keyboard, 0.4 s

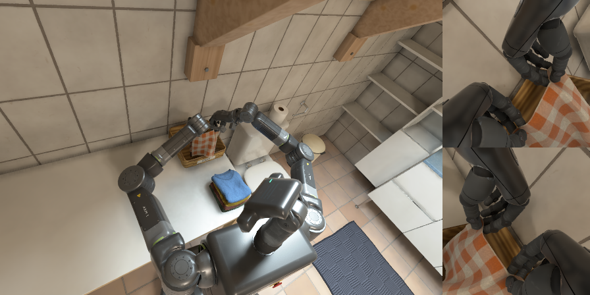R 156 794 758, -8 100 3, -86 -8 50, 0, tips 17 42 122, 21 57 125, 4 58 124, -12 53 122, -27 54 109. L 72 794 710, 1 100 8, 0 8 -100, 0, tips 16 -41 122, 21 -56 125, 4 -56 124, -12 -54 122, -28 -55 109. Base. Camera 994, 18 76 62, 97 -23 0

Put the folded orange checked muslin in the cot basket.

R> d10 f10 s17 L> d9 f10 s17 x1
